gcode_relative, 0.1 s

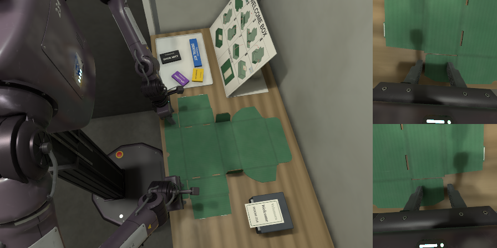R 297 -208 818, 26 11 -96, -1 -99 -11, 51. L 299 120 818, 25 -11 -96, 0 -99 11, 51. Base. Camera 322 -374 1775, 3 42 -91, 99 -14 -3

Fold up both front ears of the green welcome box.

T1 G91 G1 X0.4 Y0.8 Z1.6 A0.0 B0.0 C0.0 S50.3
T2 G91 G1 X-0.1 Y-1.1 Z1.4 A-0.1 B0.0 C0.1 S50.1
